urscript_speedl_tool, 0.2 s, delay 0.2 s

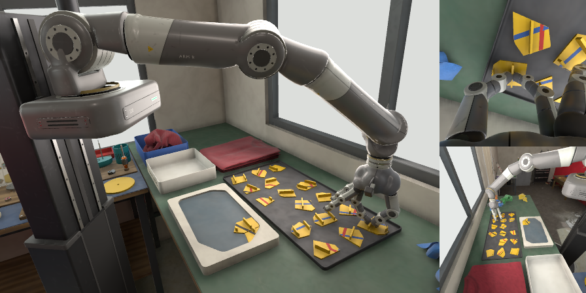R 406 529 679, 0 100 0, -74 0 67, 0, tips 0 -13 175, 30 119 162, 0 9 178, -30 122 160. Base. Camera 560, -3 36 93, 100 8 0

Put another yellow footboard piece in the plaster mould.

speedl(in_tool([0.026, 0.037, -0.130, 0.00, 0.00, 0.36]), a=5)
rq_move(255)
set_thumb([0.000, 0.000, 0.000])
set_index([0.000, -0.025, 0.013])
set_middle([0.000, 0.000, 0.000])
set_ring([0.000, -0.027, 0.015])
set_base([0.000, 0.000, 0.00])
